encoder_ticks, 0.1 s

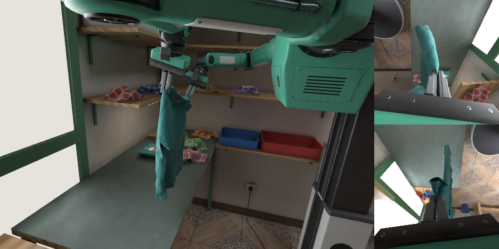R joints 68 67 -78 128 82 -55 -36, 487 -200 1235, 23 50 -84, -97 0 -26, 3. L joints 89 43 -86 128 78 -76 -5, 485 88 1304, 25 -26 -93, 97 1 25, 3. Torso joints 926. Base. Camera 230 726 1387, 25 -93 -28, -96 -28 5
2826,2815,1156,3501,2982,1419,1642,3,3060,2541,1064,3506,2933,1184,1990,3,926,0,0,2048

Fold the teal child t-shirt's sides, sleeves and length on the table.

2826,2815,1156,3500,2982,1419,1642,5,3059,2541,1064,3505,2933,1184,1989,6,926,-9,0,2049
